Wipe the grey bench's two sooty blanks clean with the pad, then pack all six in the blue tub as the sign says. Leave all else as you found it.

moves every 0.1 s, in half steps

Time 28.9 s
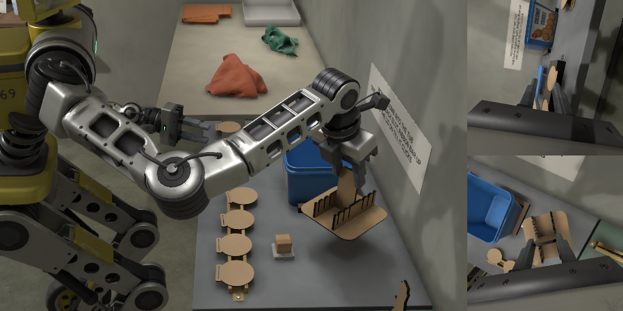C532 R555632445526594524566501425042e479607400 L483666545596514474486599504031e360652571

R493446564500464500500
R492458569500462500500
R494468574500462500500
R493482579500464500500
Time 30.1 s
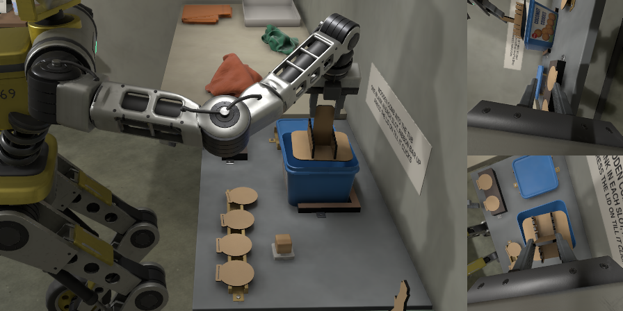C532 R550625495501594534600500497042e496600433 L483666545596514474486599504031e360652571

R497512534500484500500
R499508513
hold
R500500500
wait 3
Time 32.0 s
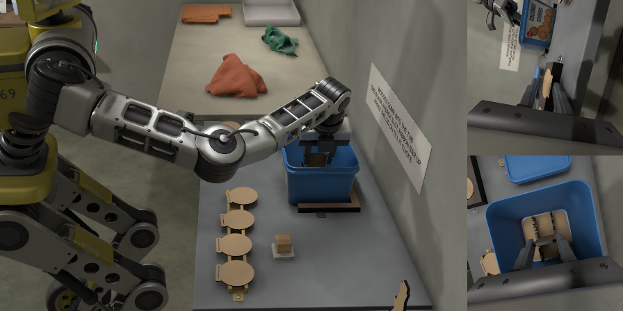C532 R549658498500594535600500501042e493614435 L491671543596513474487599503031e367656570

hold
hold
hold
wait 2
R500500500500500500518 L502476501499492488500
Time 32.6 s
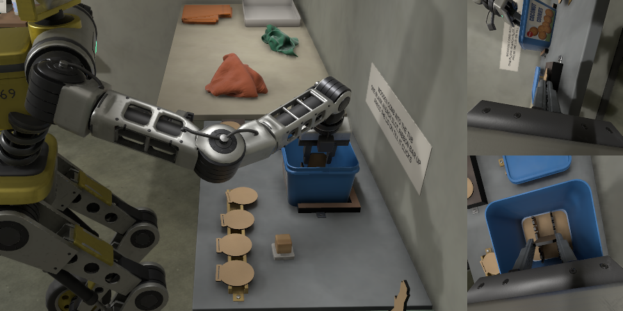C532 R549658498500594534600500501042e493614435 L490671543596513474487599503001e367656570

R500498500 L502450508494484477500
R500488500 L501442525482490480500
R500474500 L500446544468502490500
R500448500 L498448559463506494500
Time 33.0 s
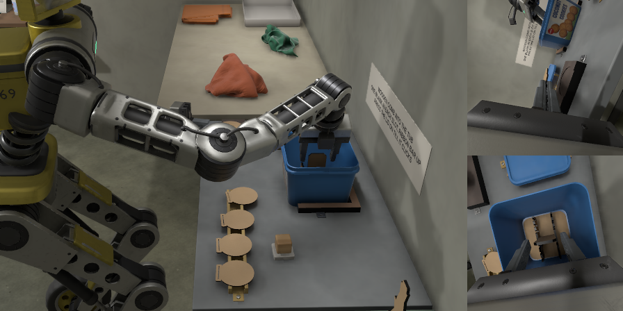C532 R549655498500594535600500501060e493613435 L491660548598499479499599490001e367654575

R500428500 L499450563462506496500
R500430500 L499456565460502499500
R500448500 L500462560463500500500
R500472500 L500478537477500500500
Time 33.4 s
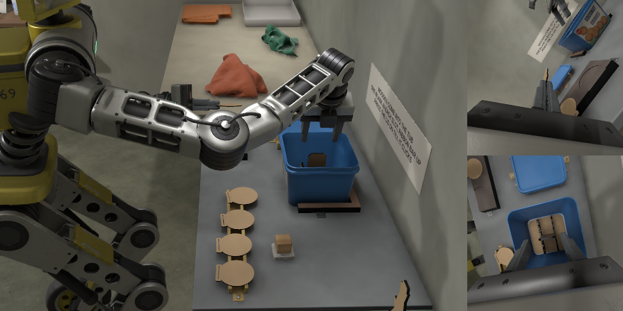C532 R549642498500594534600500501060e495607435 L490651561597491478500593462001e368646594

hold
hold
hold
hold
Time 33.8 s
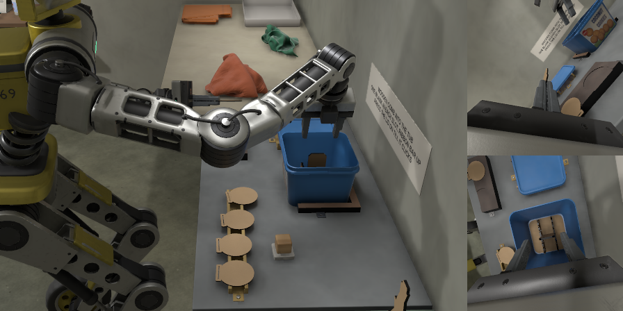C532 R549641498500594534600500501060e495606435 L490650563597490479500591459001e369645596

hold
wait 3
Le505492511
Le512484528
L500500500499500498500e522476542
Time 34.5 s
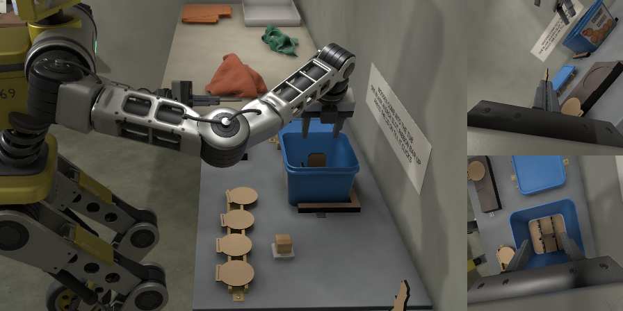C532 R549641498500594535600500501060e495606435 L490650563597490479500591459001e370643599

Le528470548
L500500500500500500500e533466551
Le537464552
Le541462549
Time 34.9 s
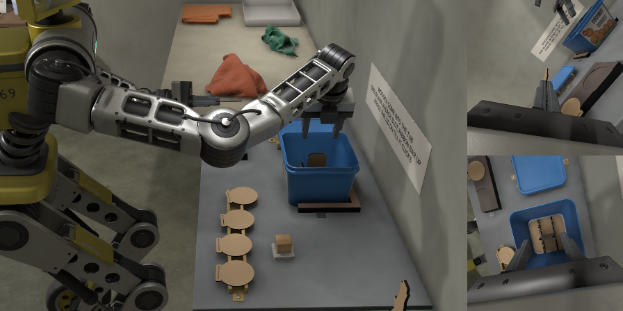C532 R549641498500594534600500501060e495606435 L490650562597490479500591459001e377636609

Le543462542
Le541464536
Le540468532
Le539470527
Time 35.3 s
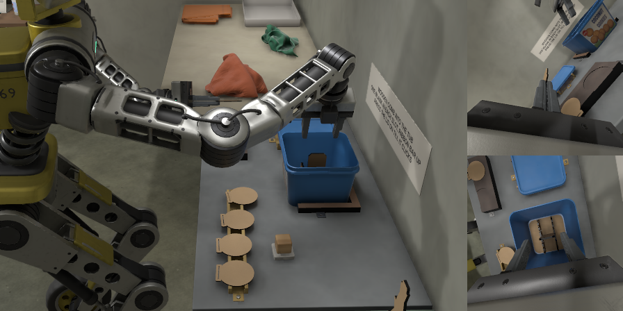C532 R549641498500594534600500501060e495606435 L490650563597490479501591459001e386629617

Le537472523
Le536474519
Le536476517
Le533476514
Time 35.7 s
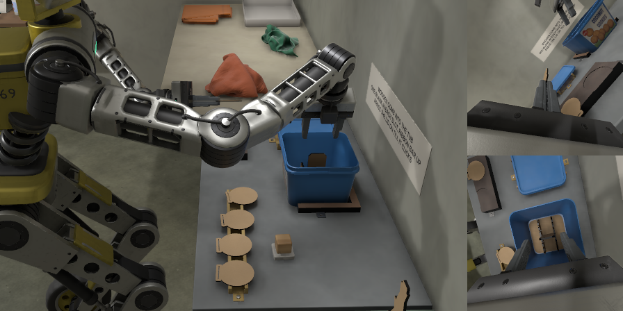C532 R549641498500594534600500501060e495606435 L490650563597490479501591459001e393623622

Le530478512
hold
L500502500
hold
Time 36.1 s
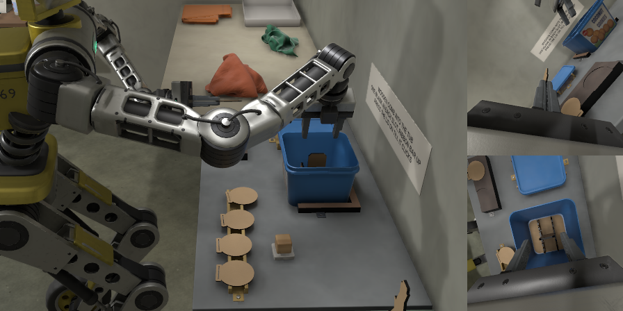C532 R549641498500594534600500501060e495606435 L490650563597490479501591459001e397620623

hold
hold
B500500494
B500500479
R499500498 B500500461
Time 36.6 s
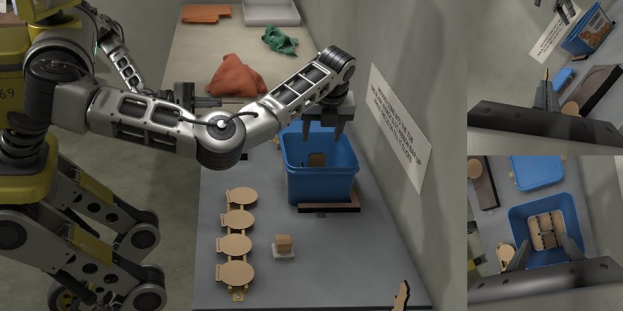C532 R549641492501594534600500497060e493606433 L493650559596490475499591459001e400620623

R501500496 B500500448
L501500498 B500500445
R499500498 B500500452
L500500500 B500500467
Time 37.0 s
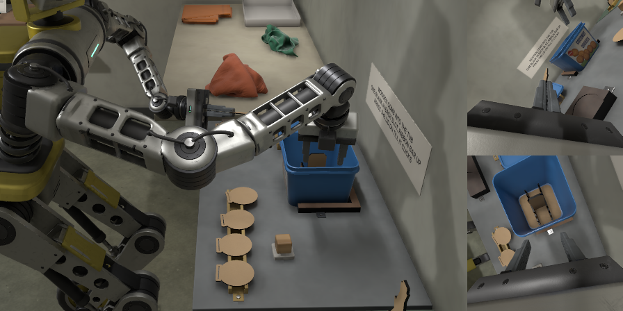C532 R547641469506594534598500482060e482606419 L501650544591490461493591460001e419621621

B500500486
R501500504 L499500502
L499500502
hold
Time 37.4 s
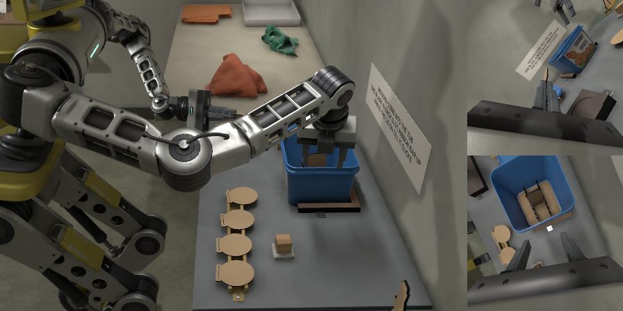C532 R546641468506594534598500481060e480606417 L501650543591490460492591460001e422620621

hold
R497516476501496487475 L514492492494492510500
R495534452500492477500 L531484483487484520500
R488544435500488471500 L539478475485482527500
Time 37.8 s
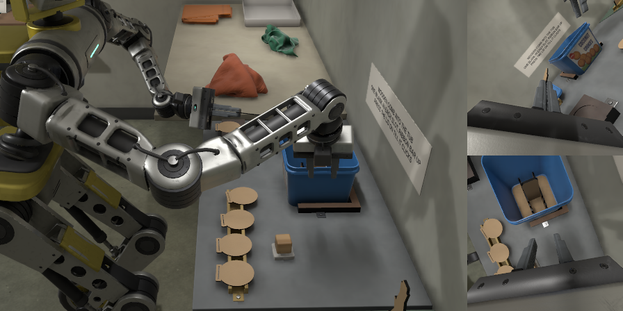C532 R546645461515593534598489485035e477610411 L505648541594497467487588454001e424622620

R484542434501486466500 L539480475483482530500
R474540430503486466500 L538478473483480530500
R466536431505486465500 L536480473483480530500
R458530433505488465500 L536482473483480530500
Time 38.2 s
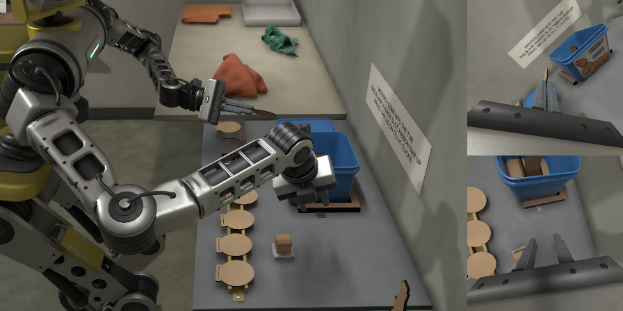C532 R539654446535585539593464495035e461617393 L514643535597514480477577441001e432628614

R451526435505488465500 L537482475483478530500
R445520438505486467500 L536482473483478530500
R439512444505486467500 L536482473483480530500
R435506454505486467500 L536482473483480530500
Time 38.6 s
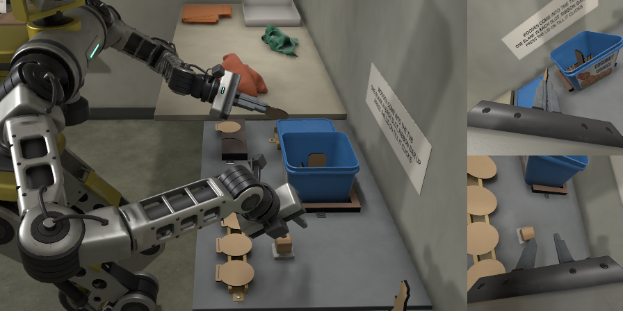C532 R527657434551573546582442501035e438614377 L522639529594533492472563428001e446633603

R432502465505486467500 L534480472483480530500
R430498480505488465500 L534482472483480530500
R432496494505490465500 L532482474483480530500
R445498505504494470500 L527486478486484525500
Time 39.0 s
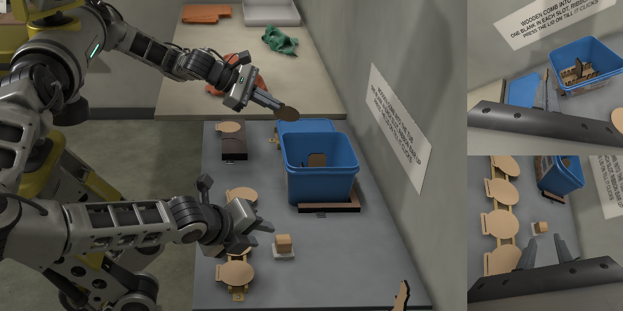C532 R512657430563558553565424506035e421599369 L529635524585552500471548417001e460634589

R462498513504498476500 L521488480489486520500
R467496522505498480500 L518490483490488515500
R466496528502498479500 L519488484490488515500
R468500534500502479500 L520490484490488517500
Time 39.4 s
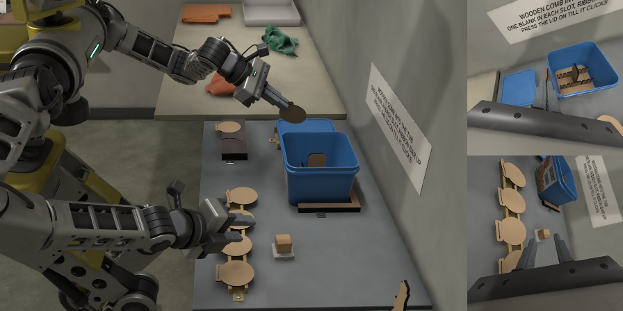C532 R505656435570545555552414504035e417593368 L533633520578563503473537411001e467632579

R471504539500506479500 L520490482490488517500
R467510546500508477500 L521488480490488517500
R461520561496510472500 L527486476487484522500e536462459
R458530572494514471500 L531484471485482527500e540450451
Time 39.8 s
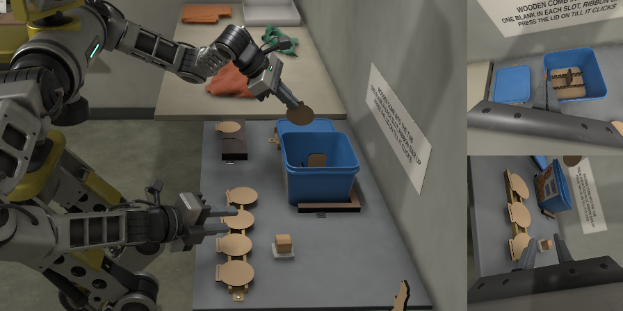C532 R497660446581532549536407503035e418600369 L538630515567574505478526406001e473627570

R456540574488518472500 L533484468483480528500
R457540570485520477500 L530490467483480528500
R467530553487516483500 L528498467483480528500
R480518533491510490500 L529504469483480530500
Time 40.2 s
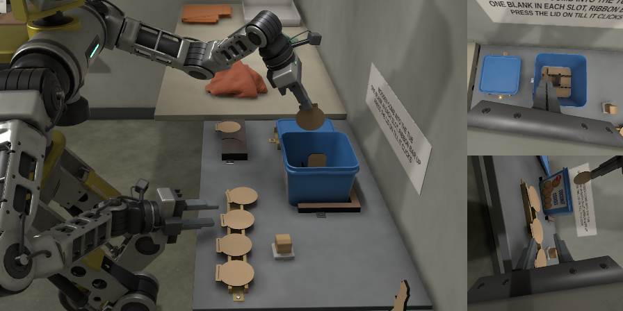C532 R489667459591523536522403507035e416625377 L545629508549587503489510401001e479618557

R492508515 L529510469483480530500
L525516470485480527500
L517520479488486518500
L509520489493492510500
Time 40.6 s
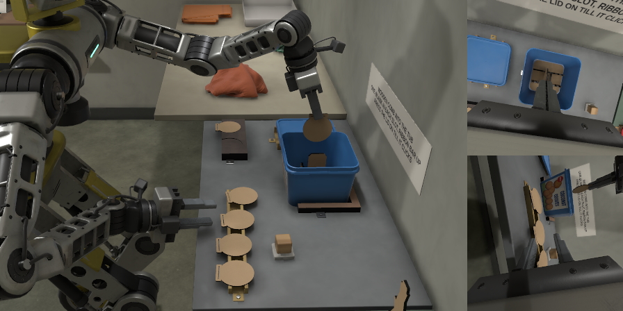C532 R489667460591523535521403508035e416628379 L549632503532595499500499400001e482611546

L505512496497496505500
R500500500 L502504499
hold
hold
hold
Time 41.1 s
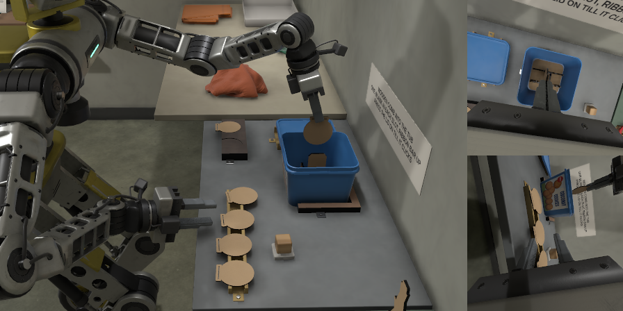C532 R489667460591523535521403508035e416628378 L549633502531595499501498400001e482611545

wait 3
R502500501
hold
hold
R500502500 L502506501
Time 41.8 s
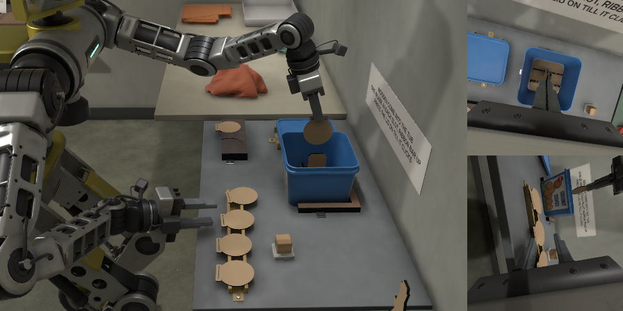C532 R489667461591523535521403508035e416628379 L549633502531595499501498400001e482611545

R505516503 L502540501
R510528506 L502580501
R516522506 L502592501
R521510507 L501582502
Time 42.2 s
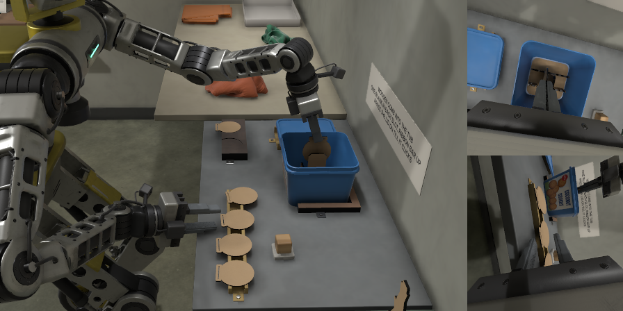C532 R492672462591523535521403508035e416631381 L550649503531595499501499400001e480617546

R523502508 L500560500
R524500510 L500542500
R516500506 L500532500
R509500502499500498465 L500530500
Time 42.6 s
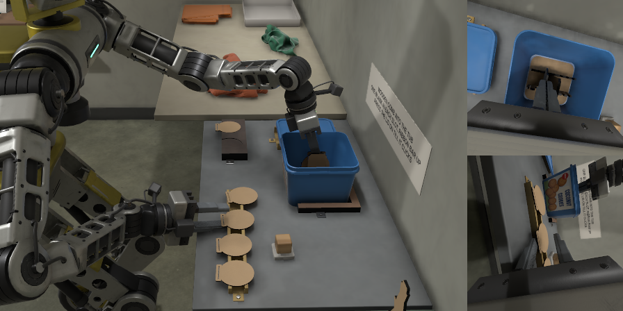C532 R496672463591523535521403508035e418634382 L550658503531595499501498400001e478622547

R502500501 L500524500
R501500502500500500500 L500518500
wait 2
L500502500
hold
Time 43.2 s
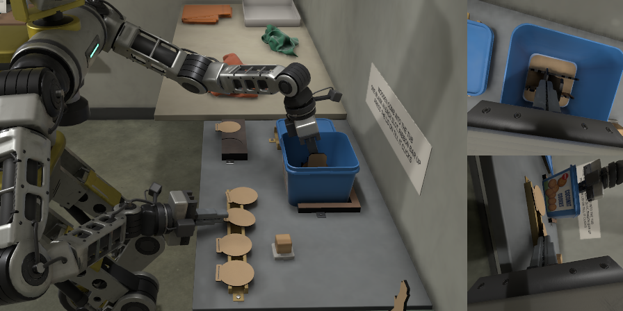C532 R496672463591522535521402508001e419634383 L550661503531595499501498400001e477623547

hold
L500502500
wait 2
L500502500498500501510
L500502500498500501507
L502500499500500500500
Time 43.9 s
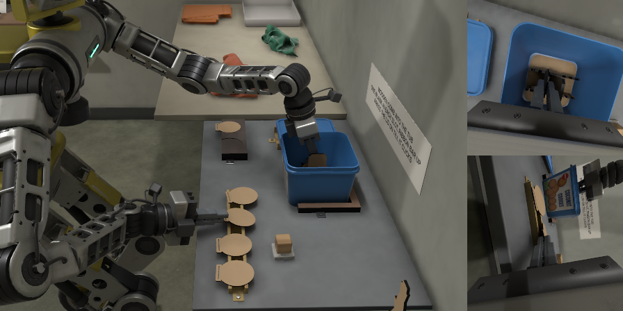C532 R496672463591522535521402508001e419634383 L550661503531595498501498400007e477624547

hold
R500492500 L500490500
R500476500 L500476500
R501470498507502502500 L500456500
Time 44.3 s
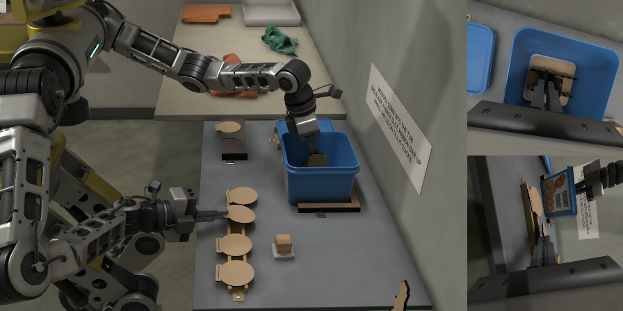C532 R496670463591522535521403508001e419633382 L550659503531595499501498400007e477623547

R507480494518508505500 L500438500
R514486492525512510500 L493432510505504496500
R525486491530516510500 L477440529514514490500
R535482492530518510500 L466460549522520483500
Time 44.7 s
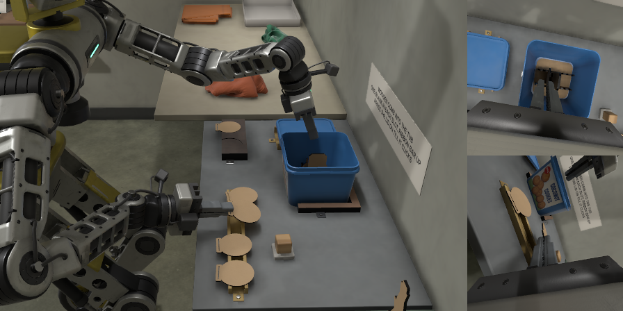C532 R500665461593522530527405487001e419633382 L547645507536593503495505400007e479620550

R544482494528522513500 L461478554524522481500
R549480497527524513500 L459490555526522480524
R550480501527524513500 L458492557526522480500
R553480504525524516500 L456496558526524482500e483498588
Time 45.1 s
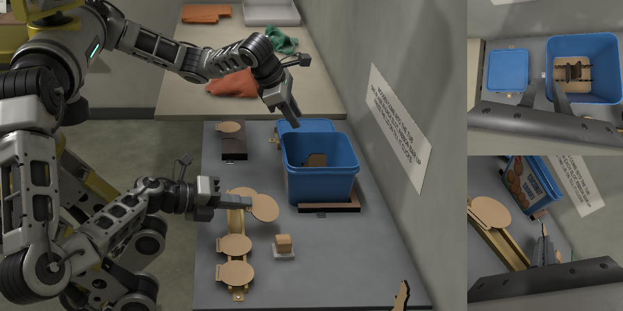C532 R510661461595527519532413463001e424638387 L538642519551585512481525405031e475625565

R554480508525522516500e556516530 L455502556526524482500e483484594
R555478512525522516500e572504528 L455508556526522482500e475490588
R554478514523524516500e576502533 L454516552526522480500
R554476516522524519500e575500539 L456520550526522480500
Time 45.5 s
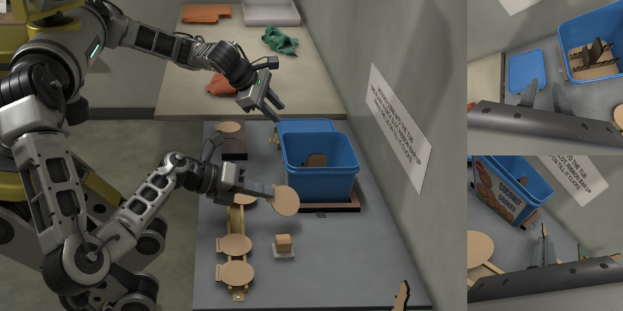C532 R522657464593536508534426442001e438640393 L528644530565574517471546416031e470624584

R554476516522524519500e574494544 L457524547526524482500
R554470516522524519500e570496549 L457526545524524483500
R553468519520524521500 L457528545524522481500
R549466520521522523500e565490555 L454528544526522480500
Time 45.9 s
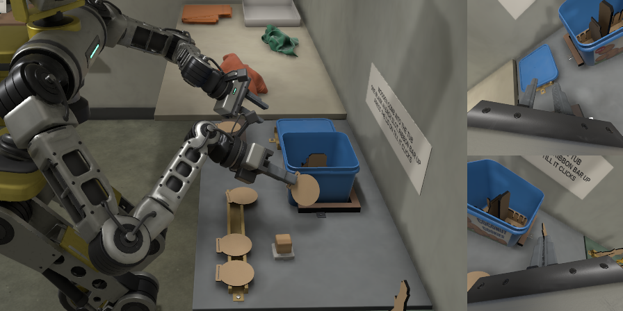C532 R534650468587549499532441426001e452640404 L519649540578560518466565432031e460624598

R547462520520522521500e570472549 L456528543526522480500
R547456518519522522500e566466552 L456526543524522481500
R543454519519522524500 L454526542524524481500
R539452520520522526500 L451524541526524480500
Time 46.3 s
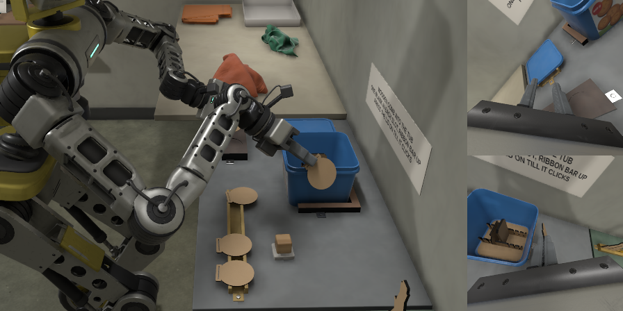C532 R543641472577564494528458413001e466634415 L509655549588545513466581452031e447622611

R535452521518522526500 L451524541526522480500
R530452525518520526500e554444553 L451522541526522480500
R523456529518520526500e549438551 L447520542526522480500
R518464534518520526500e539448558 L445516540526524480500
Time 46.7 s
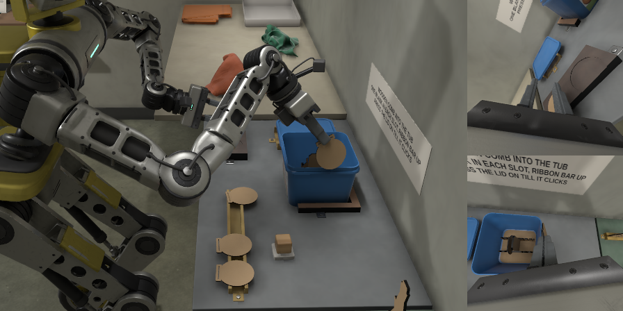C532 R549631477561579492520475405001e478623428 L498659558595530505472592474031e432617620

R512476542518518526500e529460567 L445514540526524480500
R507488546518516526500 L445518540526524480500
R501498548518516528500 L444524538524524483500
R498508546516518529500 L455526531521520486500
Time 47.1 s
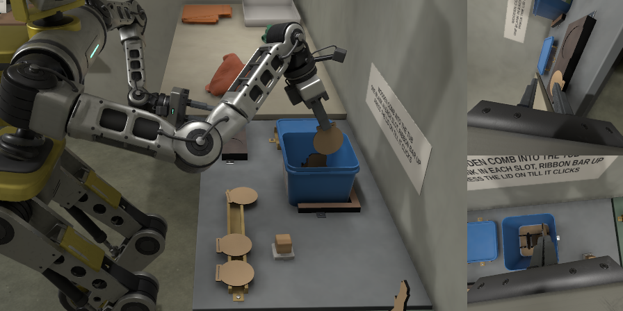C532 R550629487542591497511492401001e483615441 L486664566598518492482598495031e421609625

R496518538516518529500 L470522521516514489500
R497520526513516523500 L486514510509508493500
R497514513509512516500 L495504505
R499508504505506509500
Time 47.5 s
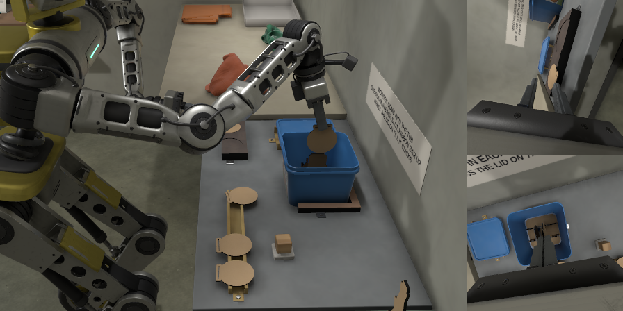C532 R550633492528596501501501400001e484611450 L483666569598514488486599501031e418608626

R500504500503502503500
R500500500
hold
hold
hold
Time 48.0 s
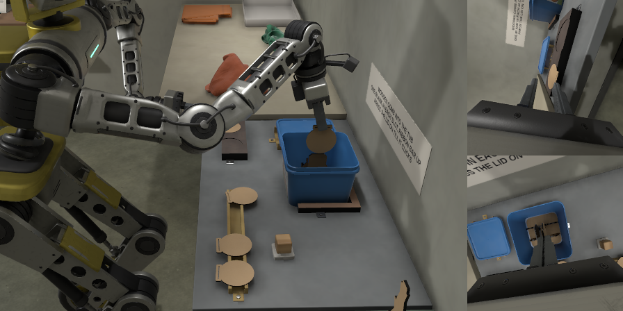C532 R550633492527596502501502400001e484611450 L483666569598514488486599501031e418608626

R501540498 L505516496501500498500
R503580497 L513532496
R501596498 L519526495
R500580500500498500500 L522510496
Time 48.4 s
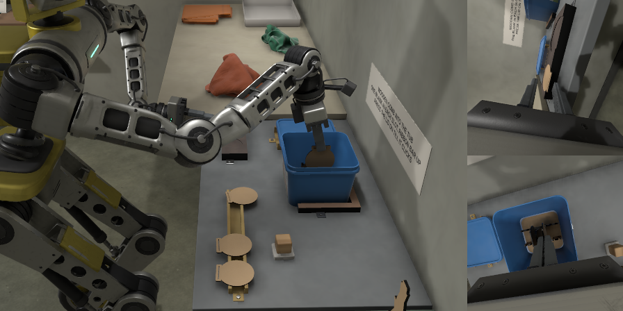C532 R550648492527596502501502400001e482617449 L486671568598513488487599502031e421612624

R500560500 L524502497
R499542498 L524500497
R499532498 L518498497
R500530500 L508500500500500500469
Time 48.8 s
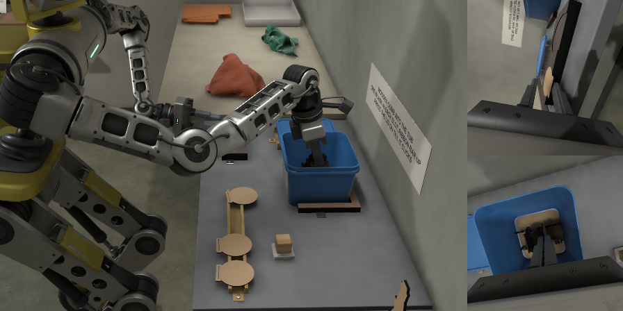C532 R550657492527596502502502400001e480622448 L490671567598513488487599502031e422613624

R500526500
R500518500 L500500500
R500508500
R500502500
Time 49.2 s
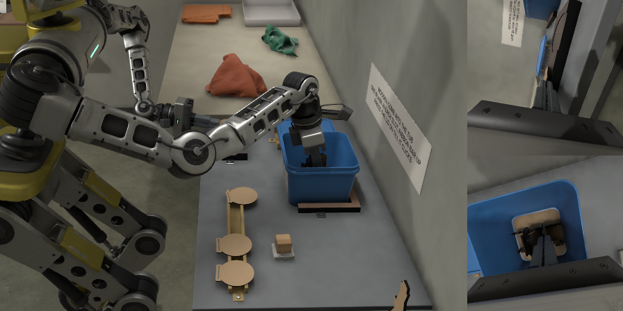C532 R550661492527596502502502400001e479623448 L490671567598513488487599502001e422613624

hold
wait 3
R500500500500500500510
R500500500500500500507
hold
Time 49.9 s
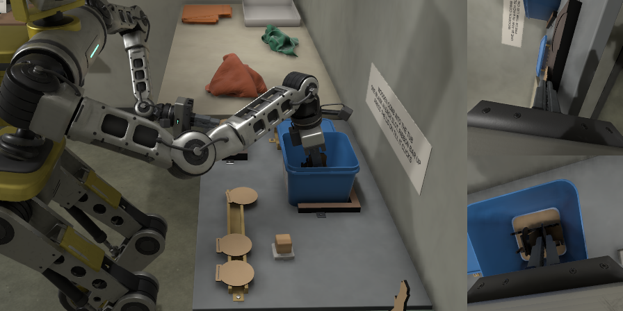C532 R550661492527596502502502400007e479624448 L490671567598513488487599502001e422613624

hold
R500492500 L500492500
R500478500 L500476500
R500456500 L509464495497496503500
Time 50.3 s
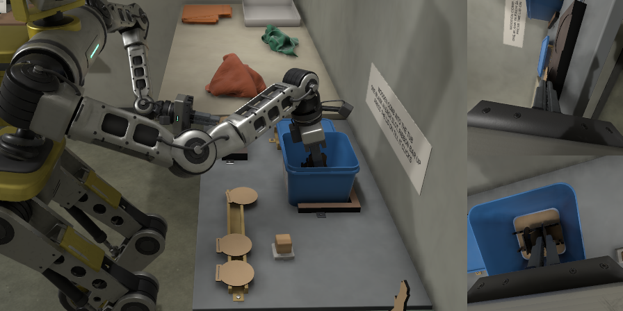C532 R550658492527596502502501400007e479623448 L490668567598514488487599502001e422612624

R500438500 L520458484488488510500
R494434493497496497500 L532460474483482515500
R478444481489486489500 L538466471480478518500
R467462470483478482500 L539472468478476519500
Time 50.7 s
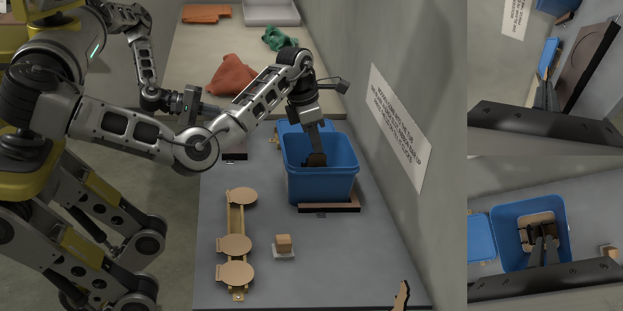C532 R547645489533595499508496400007e481620446 L497660562597524499476596487001e425612624

R462478467480476481500 L540474464477476521500
R459488466478474481531e489516437 L540474464477476521500
R459492466478474481500e492500425 L540472464479476520500
R459496464480474481500e492486417 L542472463479476520500
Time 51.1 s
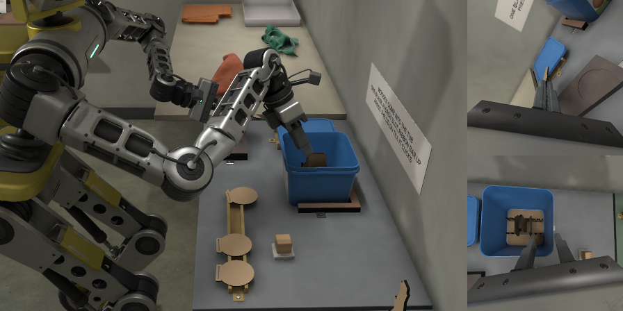C532 R538642482547588492525478406038e478623432 L506654554591539511467588466001e437618618

R459496464481476483500e492476417 L541472462479476520500
R457500464481476483500e487478423 L539472462479476520500
R459506464480474481500 L539472462479476522500
R461512463480474481500 L539470462479476522500
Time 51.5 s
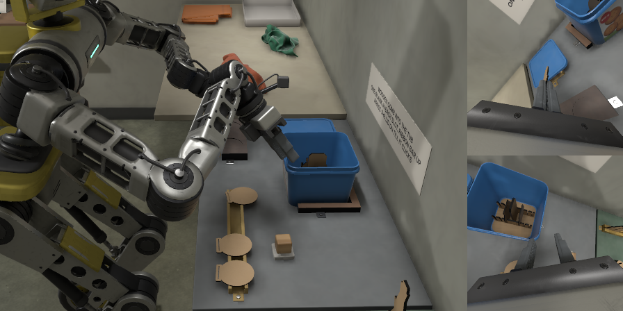C532 R529642474561578490537460416038e475619415 L515647546581555519462575447001e452622607

R463518465478476481500 L539472460479476520500e569490441
R466522466478476481500 L537474461477476521500e569470443
R466526466480474481500 L537474461479476520500e567458448
R467528464481474483500 L536472459479476520500e561450450
